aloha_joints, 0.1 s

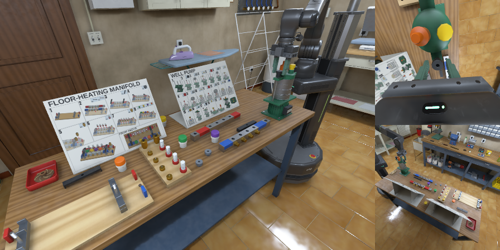R joints -42 37 74 0 69 -157, 506 310 1041, 0 0 -100, -31 95 0, 43. Torso joints 486. Base. Camera 1131 1086 1297, -16 -84 -52, -98 21 -4
[-0.727, 0.646, 1.287, -0.001, 1.208, -2.733, 0.39, 0.486, 0.000, 0.000, 0.000]

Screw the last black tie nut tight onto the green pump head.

[-0.727, 0.645, 1.288, -0.001, 1.209, -2.916, 0.39, 0.486, 0.000, 0.000, 0.000]
